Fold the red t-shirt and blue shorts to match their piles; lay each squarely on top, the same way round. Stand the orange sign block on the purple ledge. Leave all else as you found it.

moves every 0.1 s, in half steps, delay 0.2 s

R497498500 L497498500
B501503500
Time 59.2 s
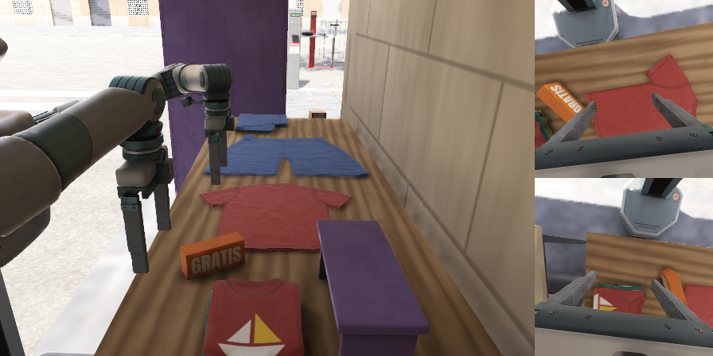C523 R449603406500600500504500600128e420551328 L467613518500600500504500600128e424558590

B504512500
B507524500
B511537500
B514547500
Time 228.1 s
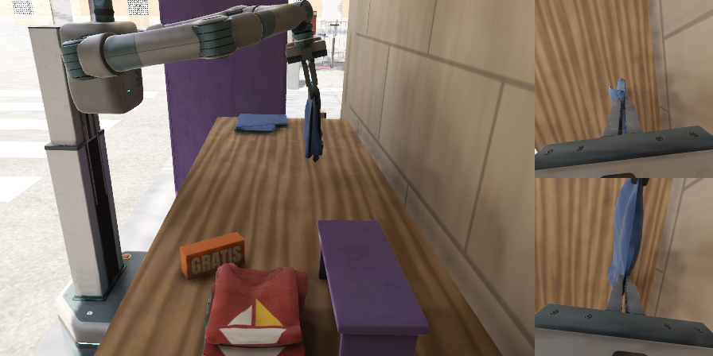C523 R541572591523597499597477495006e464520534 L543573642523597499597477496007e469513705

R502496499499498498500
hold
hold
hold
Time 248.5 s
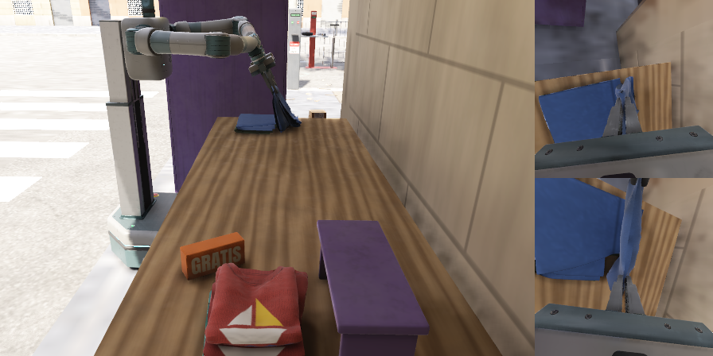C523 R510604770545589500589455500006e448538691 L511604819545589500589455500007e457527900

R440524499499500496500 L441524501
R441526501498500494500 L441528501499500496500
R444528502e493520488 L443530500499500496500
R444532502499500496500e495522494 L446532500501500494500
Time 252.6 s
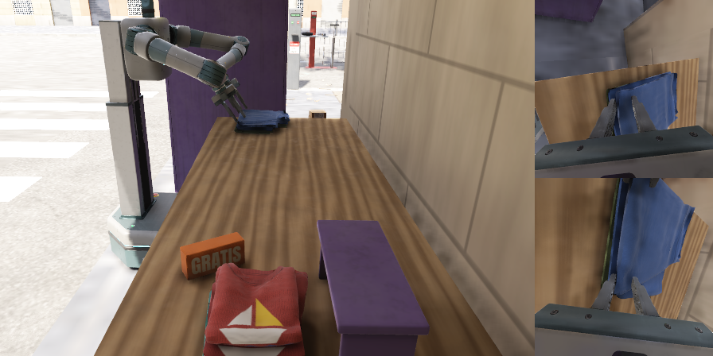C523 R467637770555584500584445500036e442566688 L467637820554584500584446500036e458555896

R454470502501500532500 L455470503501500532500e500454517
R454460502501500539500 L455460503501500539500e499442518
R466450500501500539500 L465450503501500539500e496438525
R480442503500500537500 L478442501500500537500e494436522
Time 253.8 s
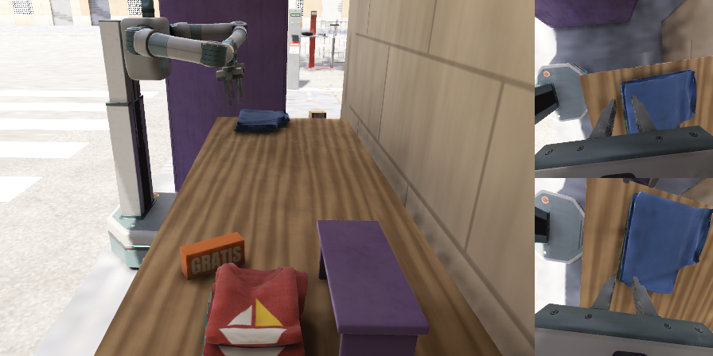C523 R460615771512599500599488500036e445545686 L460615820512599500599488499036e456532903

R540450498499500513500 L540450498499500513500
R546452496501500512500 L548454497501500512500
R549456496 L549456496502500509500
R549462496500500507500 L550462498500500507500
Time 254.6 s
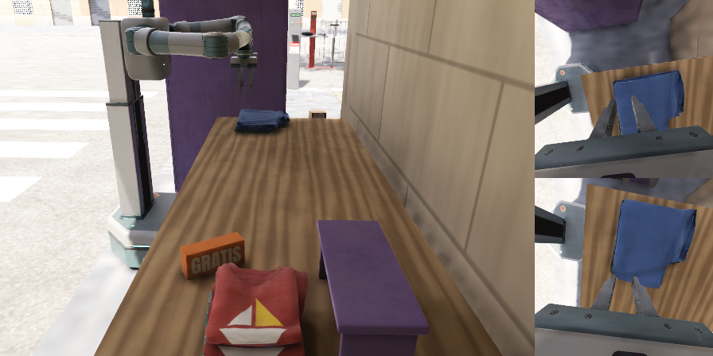C523 R473602770500600500600500500036e447537690 L474602820500600500600500499036e456526902

hold
hold
hold
hold
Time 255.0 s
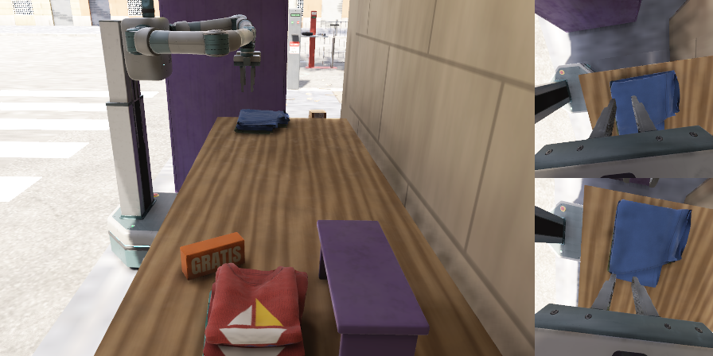C523 R476601770500600500600500500036e447536690 L476601820500600500600500499036e456525902

B500498500
B501494500
B502489500
B503485500
B503481500
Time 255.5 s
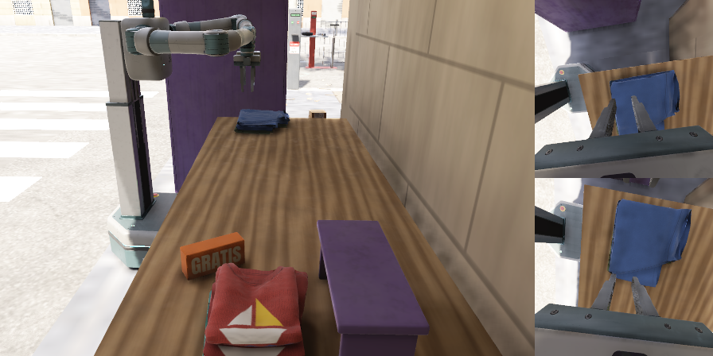C523 R476601769500600500600500500036e447536688 L476601819500600499600500499036e456525900

B504477500
B505473500
B505469500
B506465500
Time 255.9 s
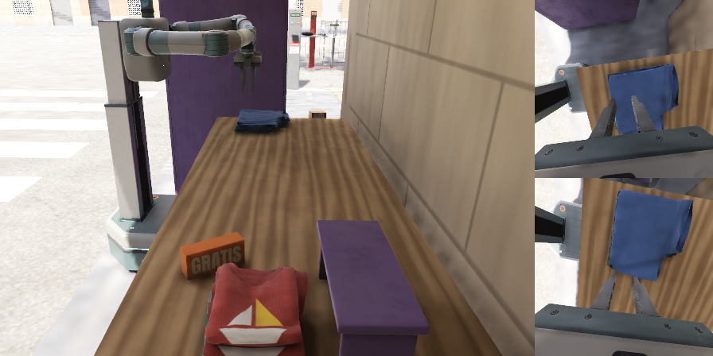C523 R477601760500600500600500500036e448536679 L477601810500600500600500499036e457525891

B506461500
B507457500
B508453500
B509450500
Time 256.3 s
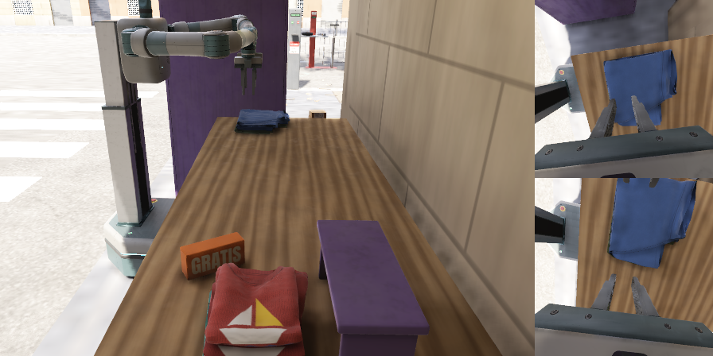C523 R478601745500600500600500500036e450536662 L478601795500600500600500499036e459525875

B509447500
B509444500
L496498498 B510441500
B511438499
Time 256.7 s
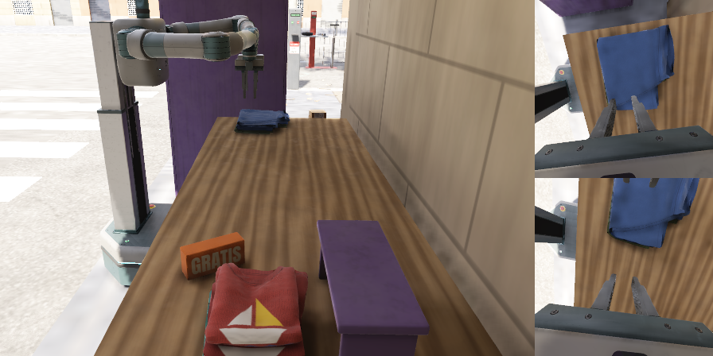C523 R481601723500600500600500500036e452536640 L481601773500600500600500499036e461525852

B511436499
B511433500
B511431500
B512429500
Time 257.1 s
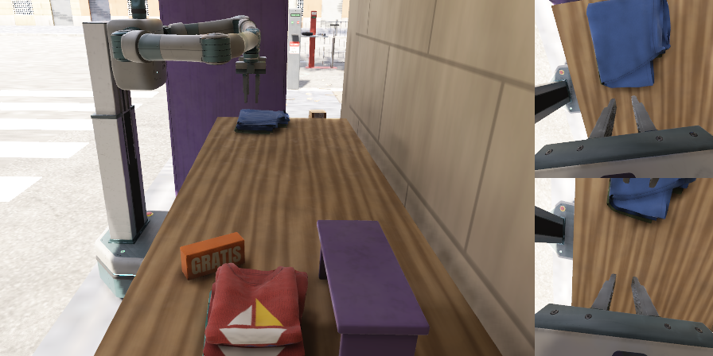C523 R484601697500600500600500500036e455536613 L484601747500600500600500499036e464525825

B512428500
B513426500
B513425500
B513424500
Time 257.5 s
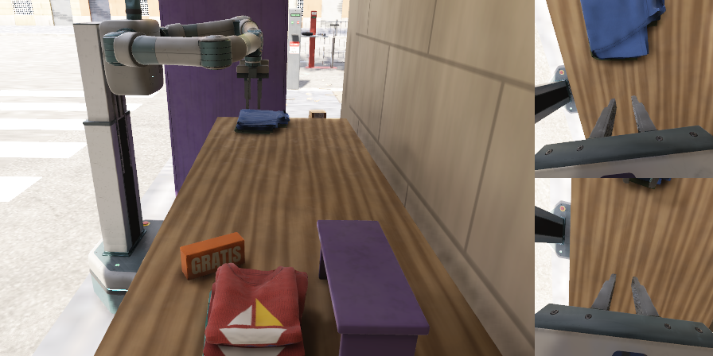C523 R486601671500600500600500500036e458536591 L486601720500600500600500499036e467525803

B513423500
B513422500
B513422500
B513422500
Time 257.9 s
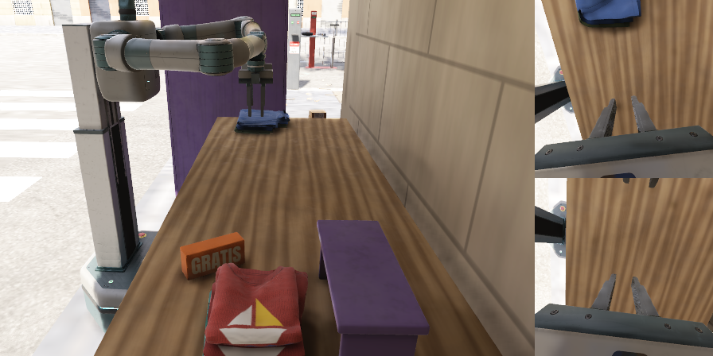C523 R490601634500600500600500500036e462536550 L491601684500600500600500499036e471525762

B513422499
B513423500
B513424500
B513424500
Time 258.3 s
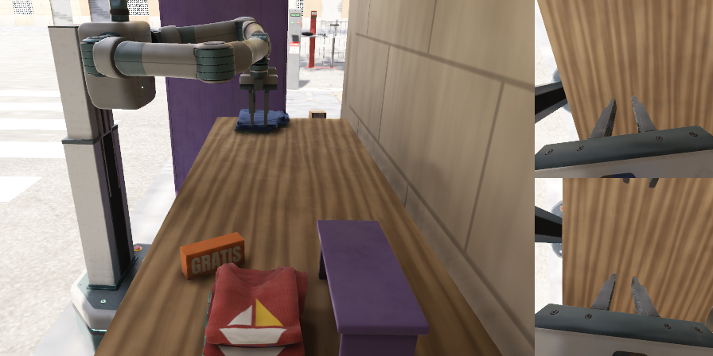C523 R494601601500600500600500500036e465536517 L494601651500600500600500499036e475525729

B513425499
B513427500
B512429500
B512430500
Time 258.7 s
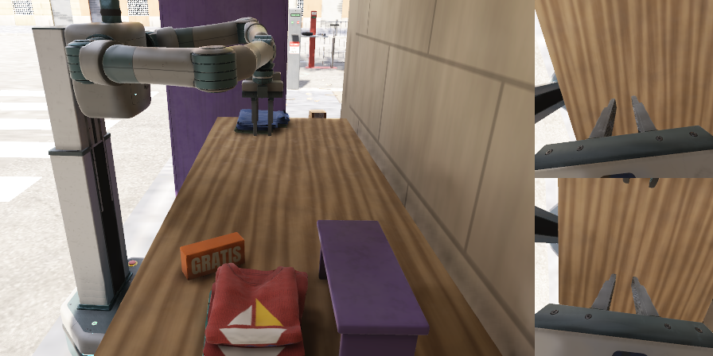C523 R497601569500600500600500500036e469536486 L498601619500600500600500499036e479525698

B511432500
B511435500
B511437500
B511440500
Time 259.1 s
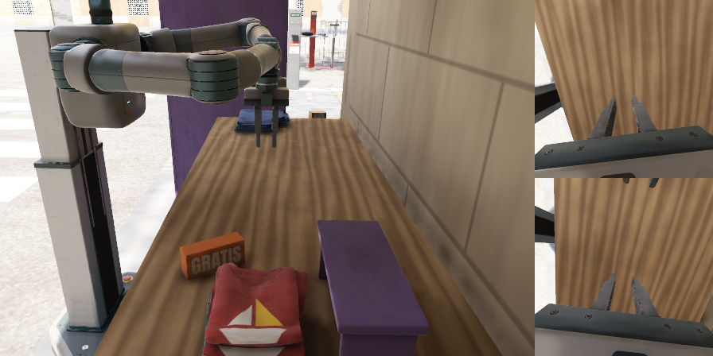C523 R501601540500600500600500500036e472536457 L501601590500600500600500499036e482525669

B510443500
B509446500
B508449500
B508452500
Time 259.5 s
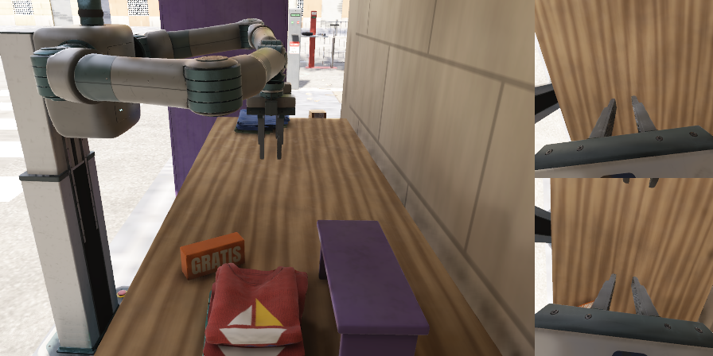C523 R503601518500600500600500500036e474536438 L503601568500600500600500499036e484525650

B507456499
B507459500
B506463500
B506467500
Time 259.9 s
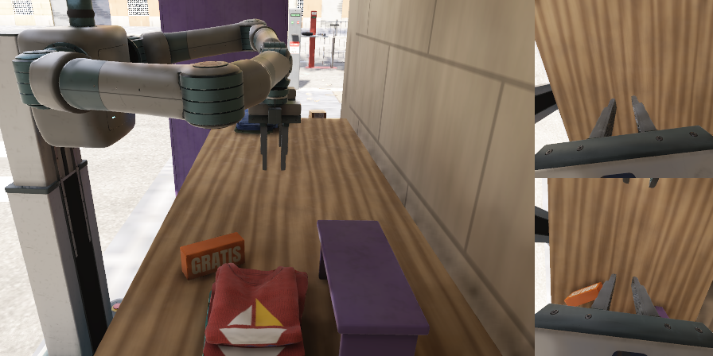C523 R505601497500600500600500500036e476536418 L505601547500600500600500499036e486525630

B505472500
B504476500
B503480500
B503484500
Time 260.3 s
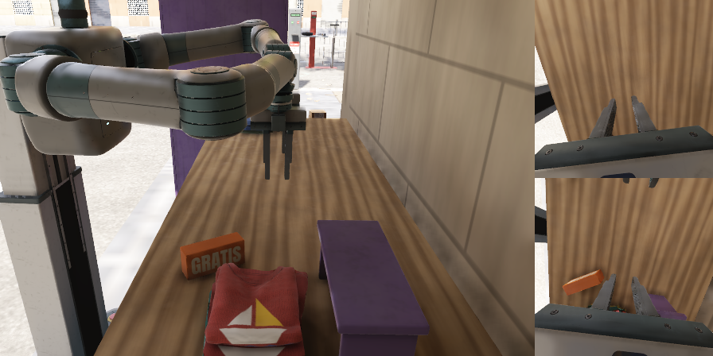C523 R507601483500600500600500500036e478536403 L507601533500600500600500499036e488525615

B502488500
B501492500
hold
hold
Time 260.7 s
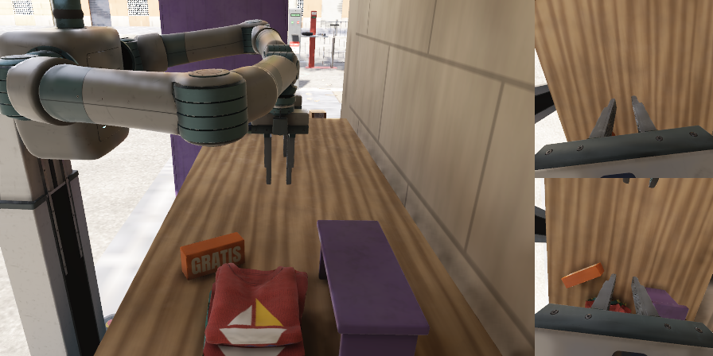C523 R508601475500600500600500500036e478536396 L508601525500600500600500499036e488525608

hold
hold
hold
hold
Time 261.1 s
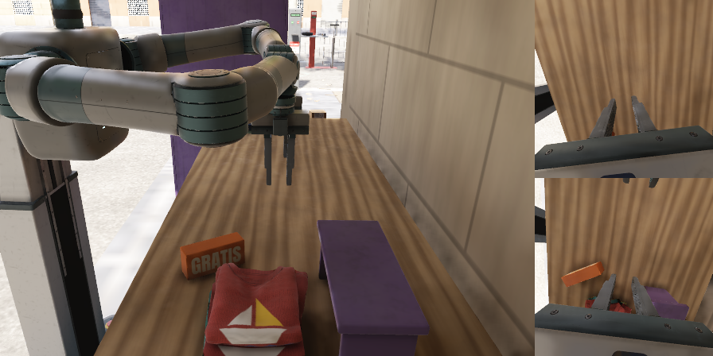C523 R507601475500600500600500500036e479536395 L508601525500600500600500499036e488525607

R485500493500506500500
R471502491500512500506
R451506484500520500500
R433510477500528500505
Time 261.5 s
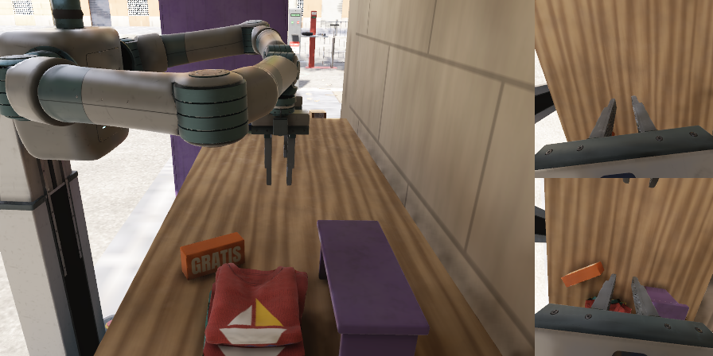C523 R507601475500600500600500498039e478536395 L508601525500600500600500499036e488525607

R419516470500536500500
R412522468500542500505
R409526468500544500500
R413530470501546502506
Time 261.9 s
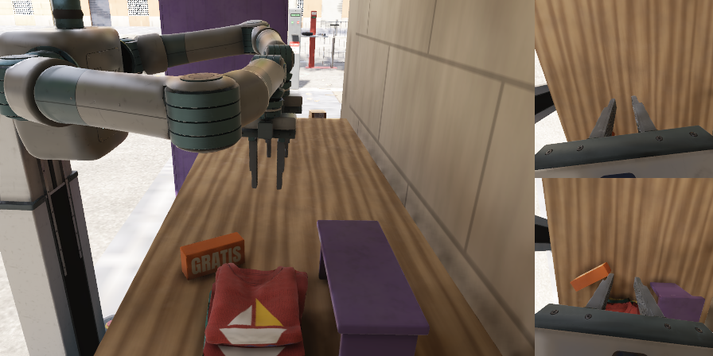C523 R497603471501600500599499483052e475537388 L508601525500600500600500499036e488525607

R417532472501548502500
R425536473501548502505
R431538477500548500500
R436542477498548501505e481528477
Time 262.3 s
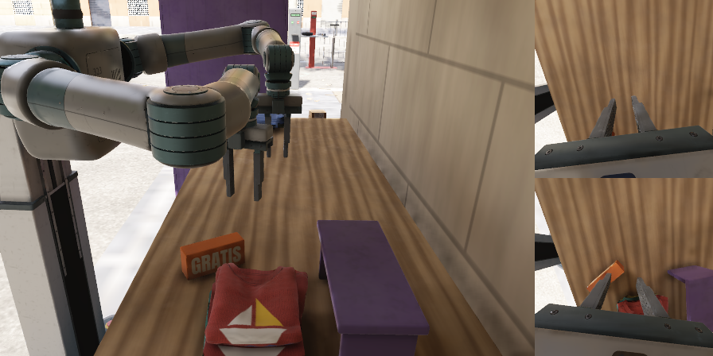C523 R484608466501600500591500459063e470541382 L508601525500600500600500499036e488525607

R444546482498548501500e483530480
R451550484500546503506e483530480
R458552486501546502500e482540486
R464554489500546500504e484542485
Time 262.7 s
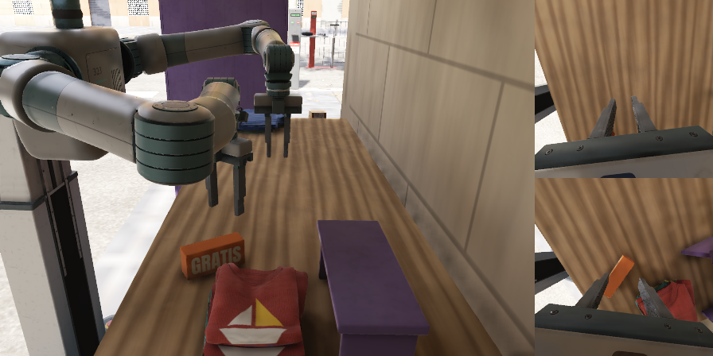C523 R475614463501600500579499439068e468545379 L508601525500600500600500499036e488525607

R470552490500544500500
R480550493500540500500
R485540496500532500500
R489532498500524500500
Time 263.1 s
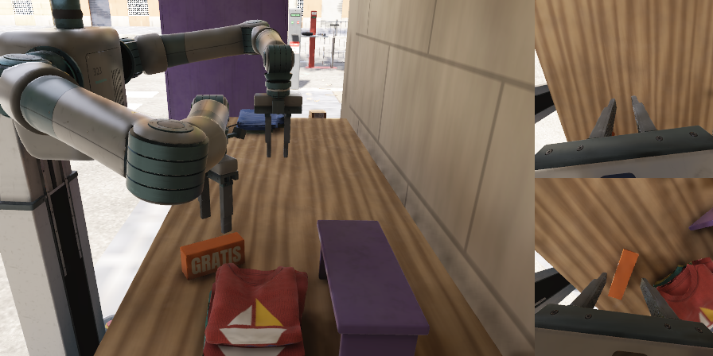C523 R469623461500600500559500420078e465552376 L508601525500600500600500499036e488525607

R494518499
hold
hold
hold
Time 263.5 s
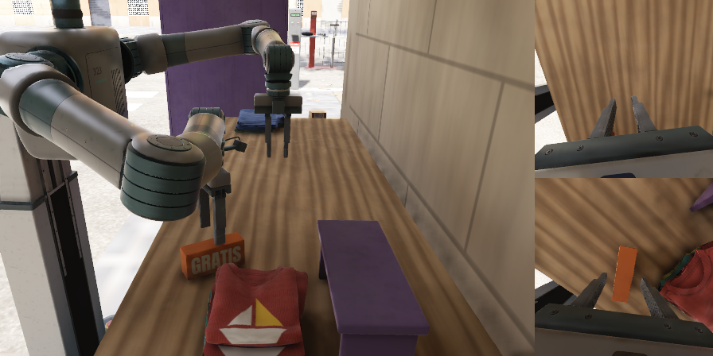C523 R468628460500600500549500413078e464556376 L508601525500600500600500499036e488525607

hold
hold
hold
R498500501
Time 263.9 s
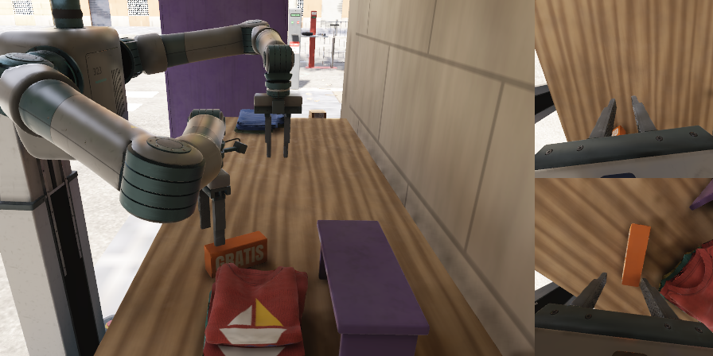C523 R468629460500600500548500412078e464556376 L508601525500600500600500499036e488525607

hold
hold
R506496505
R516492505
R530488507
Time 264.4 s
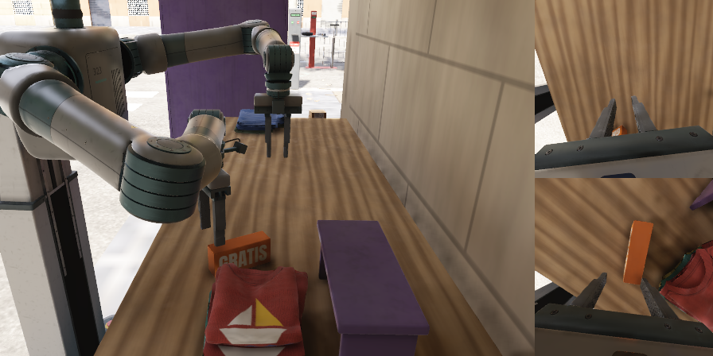C523 R468629460500600500548500412078e464556376 L508601525500600500600500499036e488525607

R539488509
R544492510500502500500
R544496510
R543502508
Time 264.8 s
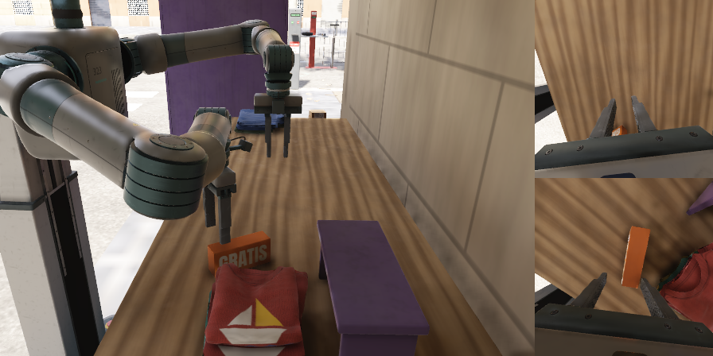C523 R473627461500600500548500413078e465555378 L508601525500600500600500499036e488525607

R538508507
R532516506
R525524504499500498497
R521532502
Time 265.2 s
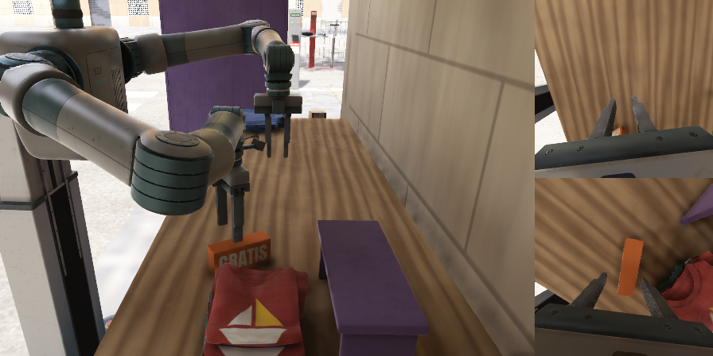C523 R479628463499600500548500412078e466555379 L508601525500600500600500499036e488525607

R516540501e502518506
R511548502502502499500
R507552502
R503550500
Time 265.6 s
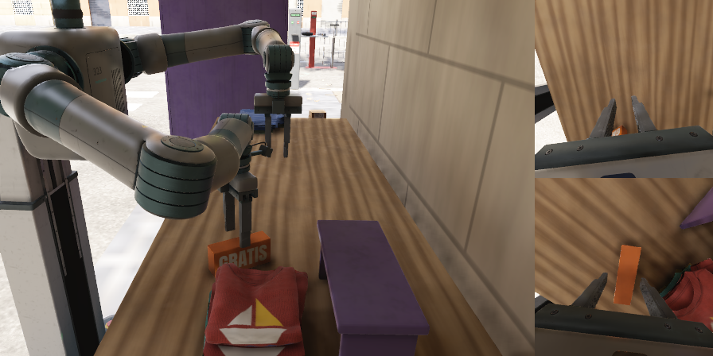C523 R483633463500600500548500412075e467558381 L508601525500600500600500499036e488525607

R501540502
R500526500
hold
hold
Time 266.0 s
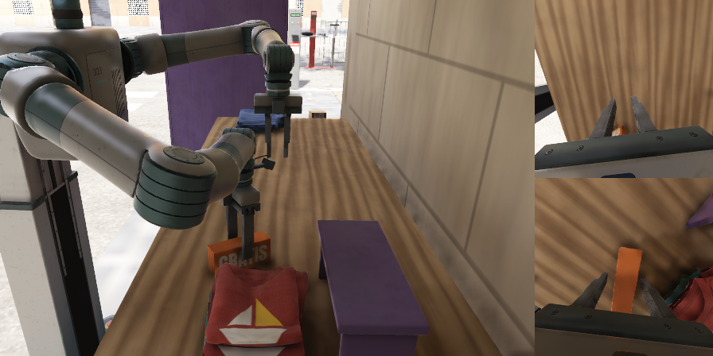C523 R484640463500600500547500412075e466561381 L508601525500600500600500499036e488525607

hold
hold
R498498501500500500497
hold
R498498501500500500497
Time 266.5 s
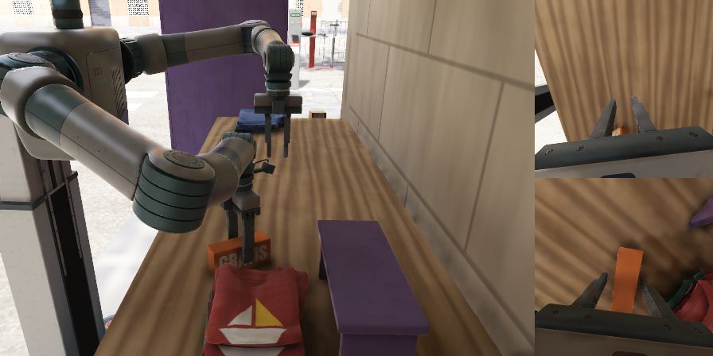C523 R484642463500600500547500412075e466563381 L508601525500600500600500499036e488525607

hold
R497498500500500500497
hold
R497498500500500500497
